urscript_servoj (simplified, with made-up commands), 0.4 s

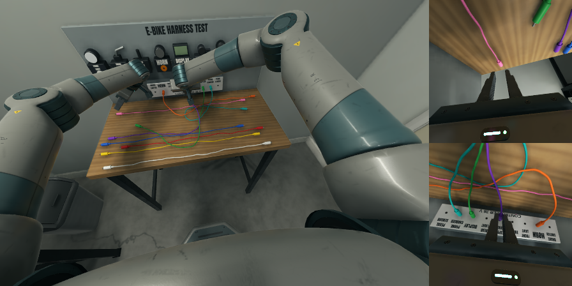R joints 101 6 -121 78 -124 55 -87, 839 13 91, 71 0 -71, -1 100 -1, 12. L joints 84 21 -95 56 48 -99 113, 812 378 66, 14 69 -71, -98 21 1, 28. Torso joints 690. Base. Camera 131 -12 555, 58 -10 -81, -17 -99 0
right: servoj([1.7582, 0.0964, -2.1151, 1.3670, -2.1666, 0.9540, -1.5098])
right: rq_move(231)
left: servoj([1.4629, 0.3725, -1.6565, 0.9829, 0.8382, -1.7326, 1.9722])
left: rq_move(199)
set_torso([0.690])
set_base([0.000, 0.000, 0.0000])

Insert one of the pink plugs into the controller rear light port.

right: servoj([1.7464, 0.0934, -2.1139, 1.3399, -2.1643, 0.9332, -1.5252])
right: rq_move(254)
left: servoj([1.4592, 0.3741, -1.6610, 0.9678, 0.8349, -1.7197, 1.9696])
set_base([0.000, 0.000, 0.0002])
